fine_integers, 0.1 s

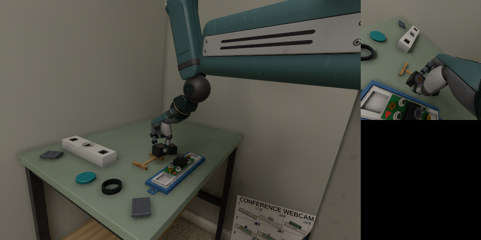R 393 114 880, -1 2 -100, 97 25 0, 17, tips 15 24 124, 15 68 125, 7 45 63. Base. Camera -107 387 1133, 79 -55 -26, -55 -83 8
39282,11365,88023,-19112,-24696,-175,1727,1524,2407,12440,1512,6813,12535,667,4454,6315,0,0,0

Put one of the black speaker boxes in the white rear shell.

34508,12866,88014,-18107,-25401,-290,206,1626,3481,12230,1640,5804,12310,670,4461,6313,-2,0,2
